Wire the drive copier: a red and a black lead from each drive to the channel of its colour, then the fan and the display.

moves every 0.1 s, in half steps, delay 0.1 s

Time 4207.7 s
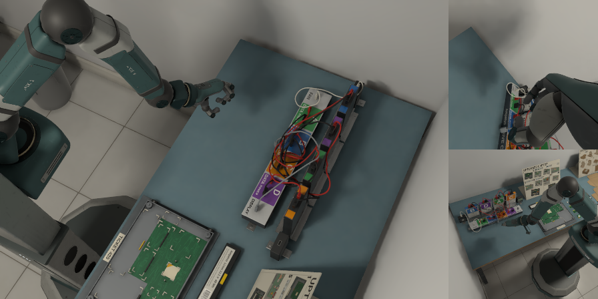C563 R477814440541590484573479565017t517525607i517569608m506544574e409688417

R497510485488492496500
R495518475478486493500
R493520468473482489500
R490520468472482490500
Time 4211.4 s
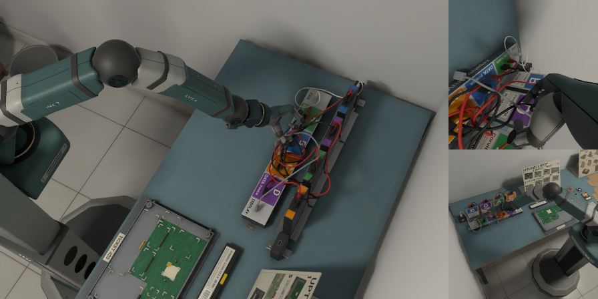C563 R528823420555570455558505581021t516522607i517572608m506544574e427715409

Ri500495500
Rt500503500i500495500
Ri500495500
Rt500497500i501495500
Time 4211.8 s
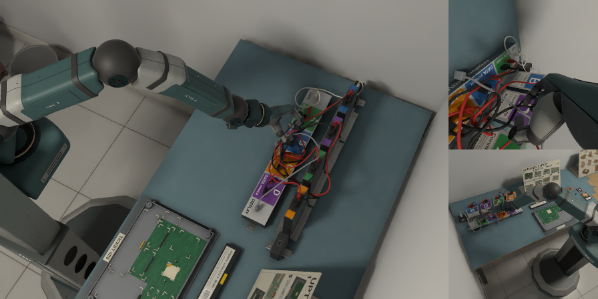C563 R528823420555570455558505581012t517527607i517565608m506544574e427715409

Ri501495500
Ri501494500
Ri500494500
Ri500494500
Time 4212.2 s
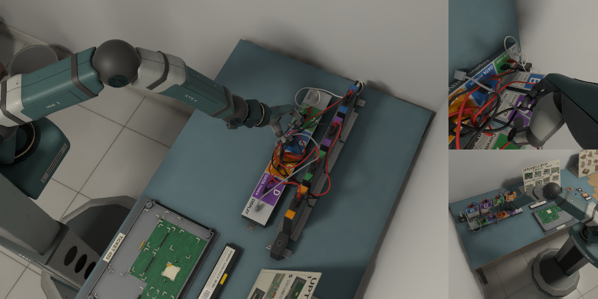C563 R528823420555570455558505581013t517523607i518559608m506544574e427715409

Ri501494500
Ri501494499
Ri501494499
Ri501494499
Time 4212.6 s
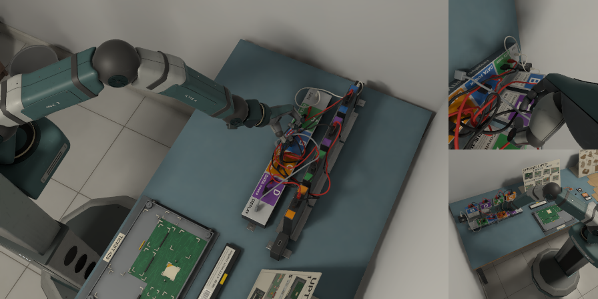C563 R528823420555570455558505581010t517523607i519553608m506544574e427715409

Ri501495499
Rt500502499i500499499
Rt500505499i500497498m500500499
Rt500505500i500498499m500499500
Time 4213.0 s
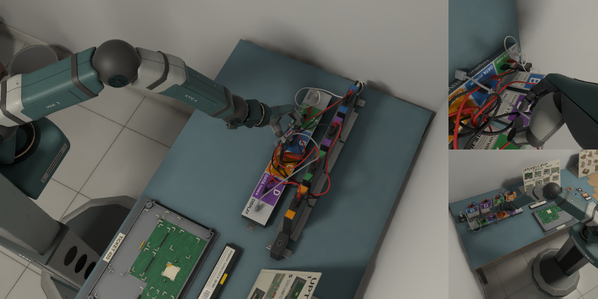C563 R528823420555570455558505581006t517525606i520550607m506544574e427715409

Rt500505500m500499500
Rt500505500m500500501
Rt500505500
Rt500505500
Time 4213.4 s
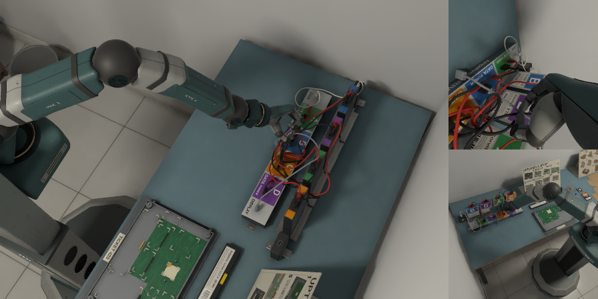C563 R528823420555570455558505581000t517531607i520548607m506543574e427715409

Rt500505500
Rt500506499
Rt500503498
Rt501506497i501494496m500500497
